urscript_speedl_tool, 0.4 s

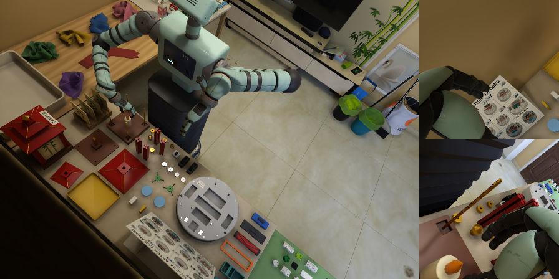R -196 1167 789, 0 100 -1, 95 0 -32, 44, tips 13 11 105, 20 68 105, 5 67 105. L 100 765 498, -1 100 0, 60 1 80, 81, tips 13 10 103, 18 -89 104, 3 -90 105. Base. Camera 1320, 19 85 50, 98 -22 0

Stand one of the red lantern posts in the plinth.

speedl(in_tool([-0.135, 0.135, -0.167, 0.00, 0.01, -1.04]), a=5) # right
rq_move(117) # right
set_thumb([0.000, 0.000, 0.000]) # right
set_index([0.000, 0.000, 0.000]) # right
set_middle([0.000, 0.000, 0.000]) # right
speedl(in_tool([-0.001, -0.002, 0.000, 0.00, 0.00, 0.00]), a=5) # left
rq_move(0) # left
set_thumb([0.000, 0.000, 0.000]) # left
set_index([0.000, 0.000, 0.000]) # left
set_middle([0.000, 0.000, 0.000]) # left
set_base([0.000, 0.000, 0.000])
